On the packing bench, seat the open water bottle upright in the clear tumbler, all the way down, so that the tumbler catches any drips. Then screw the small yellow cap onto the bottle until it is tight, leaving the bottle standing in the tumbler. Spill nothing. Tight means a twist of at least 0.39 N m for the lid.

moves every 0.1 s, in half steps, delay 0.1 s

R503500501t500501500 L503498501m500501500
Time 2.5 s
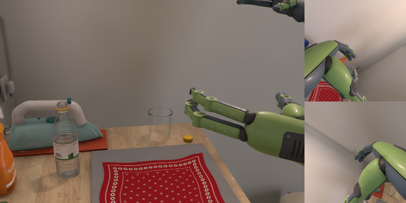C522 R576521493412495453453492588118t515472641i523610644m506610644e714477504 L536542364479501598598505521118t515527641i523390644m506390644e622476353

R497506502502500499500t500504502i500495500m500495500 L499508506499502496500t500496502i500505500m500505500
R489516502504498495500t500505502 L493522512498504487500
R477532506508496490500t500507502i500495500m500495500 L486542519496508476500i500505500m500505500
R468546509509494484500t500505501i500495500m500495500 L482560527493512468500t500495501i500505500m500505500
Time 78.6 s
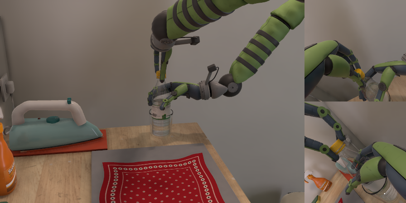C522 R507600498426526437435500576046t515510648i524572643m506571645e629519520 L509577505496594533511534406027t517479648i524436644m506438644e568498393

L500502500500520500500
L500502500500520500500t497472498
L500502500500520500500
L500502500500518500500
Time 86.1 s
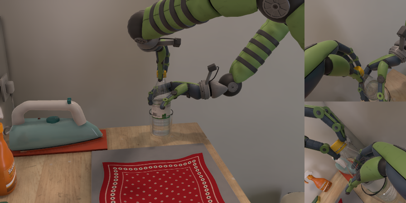C522 R508599498427525437435500576046t515511648i523573643m506571645e630519521 L509578505507594532482533407025t518469648i528430644m507430647e560507398

hold
R503498501
hold
hold
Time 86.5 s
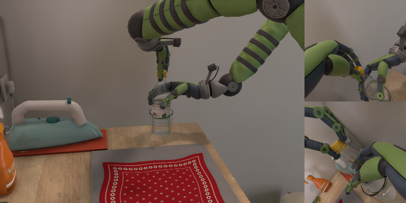C522 R508599499426525437435500576046t515510648i523573643m506571645e630518521 L509578505507594532482533407025t518469648i528429645m507430647e560507398

hold
hold
Rt501508501i499491499m500498499 Lt502485499i498509498m500502500
Rt501500500i500499500m500499500 Lt500499500i500501500m500501500
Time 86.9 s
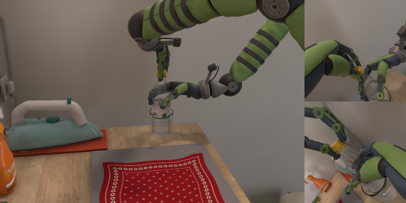C522 R508599499426525437435500576046t515511648i523573643m506571645e630518521 L509578505507594532482533407025t518469648i528429645m507430647e560507398

Rt500499500i500501500m500501500 Lt500501500i500499500m500499500
Rt500499500i500501500m500502500 Lt500501500i500498500m500498500
Rt500499500i499500500m500502500 Lt500501500i500498499m500497499
Rt500499500i500501500m500503500 Lt500501500i500498499m500497499
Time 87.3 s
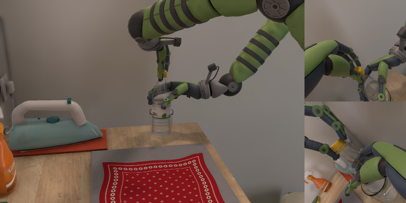C522 R508599499426525437435500576053t515507647i524576644m506573646e630518521 L509577505507594533482533408030t518473648i528427645m507428647e560507398

Rt500491498i500507500m500512498 Lt499514499i498494499m500495498
Rt500482496i500514500m500517498 Lt498525498i497490500m500492498
Rt500476497i499519500m500518499 Lt498527497i497487500m500489498
Rt500481497i500517500m500516499 Lt498516498i497492500m500494499
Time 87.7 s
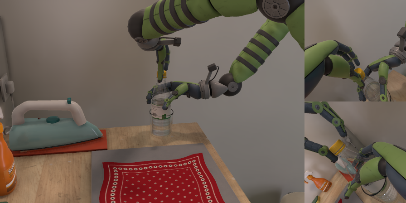C522 R508599499427525437435500576071t515498646i523584644m506585644e630519521 L509577505507594533482534408049t517486647i526421644m507423645e560507398

Rt500490498m500511500 Lt499506498i498498499
Rt500495498 Li499503499
Li500504500m499501499
hold
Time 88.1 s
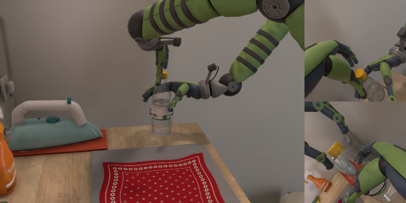C522 R508599499427525437435500576106t515480644i523601644m506601644e630519521 L509577505507594533482534408071t515501645i523415643m507416644e560507398

Rt500501499
hold
hold
hold
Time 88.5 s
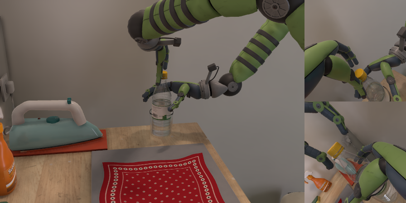C522 R508599499427525437435500576105t515481643i523601644m506601644e630519521 L509577505507594533482534408068t515501645i523417644m506417643e560507398

R511496505 L503486498
R526492514 L503464498
R547484531 L507434493500496500500
R564476549500498500500 L513410484500488500500
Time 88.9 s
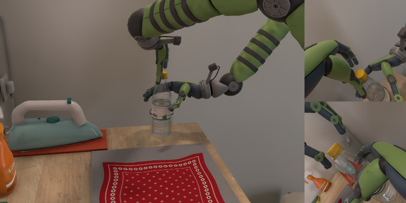C522 R509599500427525437435500576105t515481643i523601644m506601644e631518522 L509575505507594533482534408068t515501645i523417644m506417643e561506398

R575472563 L521408467500478500500
R578466566 L530424448500468500500
R577458564e570460533 L536444435500460500500
R572448560 L538452431500458500500
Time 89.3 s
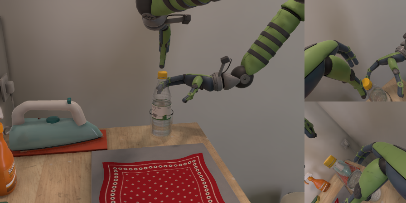C522 R521595509427526437435500576105t515481643i523601644m506601644e641512528 L511561500503594534493534406068t515501645i523417644m506417643e569496391

R564446553 L537456430500458500500
R552452545 L538456434500458500500
R536466529 L533462442500462500500
R520482516 L527470453498470501500
